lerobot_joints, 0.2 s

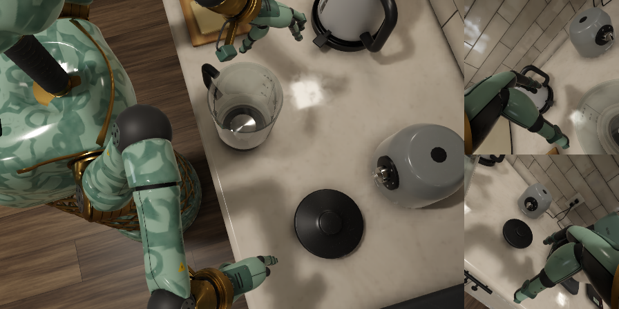R joints 151 -10 -92 113 -114 87 77, 265 -370 236, 0 0 -100, 100 0 0, 60, tips 13 -10 103, 13 89 104, 5 36 64. L joints 144 5 72 76 110 79 -113, 416 -14 269, 0 0 -100, -100 0 0, 81, tips 13 10 103, 18 -89 104, 3 -89 105. Torso joints 707. Camera 255 -350 933, 6 23 -97, 96 -27 -1
{"right_j1.pos": 150.6, "right_j2.pos": -9.9, "right_j3.pos": -92.0, "right_j4.pos": 112.7, "right_j5.pos": -113.7, "right_j6.pos": 86.7, "right_j7.pos": 77.4, "right_grip.pos": 75, "right_thumb_x.pos": 12.8, "right_thumb_y.pos": -10.3, "right_thumb_z.pos": 103.3, "right_index_x.pos": 13.3, "right_index_y.pos": 88.8, "right_index_z.pos": 103.9, "right_middle_x.pos": 5.1, "right_middle_y.pos": 36.1, "right_middle_z.pos": 64.2, "left_j1.pos": 143.5, "left_j2.pos": 4.8, "left_j3.pos": 72.0, "left_j4.pos": 76.0, "left_j5.pos": 110.2, "left_j6.pos": 78.6, "left_j7.pos": -113.3, "left_grip.pos": 100, "left_thumb_x.pos": 12.7, "left_thumb_y.pos": 10.3, "left_thumb_z.pos": 103.3, "left_index_x.pos": 17.8, "left_index_y.pos": -89.0, "left_index_z.pos": 104.3, "left_middle_x.pos": 3.5, "left_middle_y.pos": -89.5, "left_middle_z.pos": 105.3, "t1.pos": 707.1}

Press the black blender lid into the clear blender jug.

{"right_j1.pos": 148.9, "right_j2.pos": -8.4, "right_j3.pos": -89.4, "right_j4.pos": 111.8, "right_j5.pos": -110.6, "right_j6.pos": 86.5, "right_j7.pos": 80.3, "right_grip.pos": 59, "right_thumb_x.pos": 12.7, "right_thumb_y.pos": -1.5, "right_thumb_z.pos": 104.2, "right_index_x.pos": 12.3, "right_index_y.pos": 77.8, "right_index_z.pos": 105.0, "right_middle_x.pos": 5.3, "right_middle_y.pos": 36.9, "right_middle_z.pos": 62.6, "left_j1.pos": 143.9, "left_j2.pos": 6.3, "left_j3.pos": 72.1, "left_j4.pos": 76.6, "left_j5.pos": 110.3, "left_j6.pos": 79.0, "left_j7.pos": -114.3, "left_grip.pos": 100, "left_thumb_x.pos": 12.7, "left_thumb_y.pos": 10.3, "left_thumb_z.pos": 103.3, "left_index_x.pos": 17.8, "left_index_y.pos": -89.0, "left_index_z.pos": 104.3, "left_middle_x.pos": 3.5, "left_middle_y.pos": -89.5, "left_middle_z.pos": 105.3, "t1.pos": 707.1}
